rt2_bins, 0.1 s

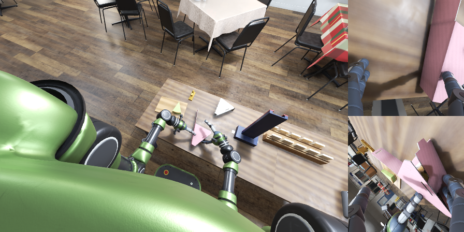R 463 -54 828, 38 72 -58, -69 -20 -70, 126, tips 0 -75 145, 12 74 147, -12 74 146. L 418 78 782, 4 -33 -94, 13 -93 33, 126, tips 0 76 145, 12 -74 147, -12 -74 147. Base. Camera 91 24 1655, 43 18 -88, 38 -93 0

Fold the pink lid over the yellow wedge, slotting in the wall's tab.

0 128 129 128 128 128 128 0 128 128 128 128 128 128 128 128 128 128 128 128 128 128 128 16 128 128 128 128 128 128 128 128 128 128 128 128
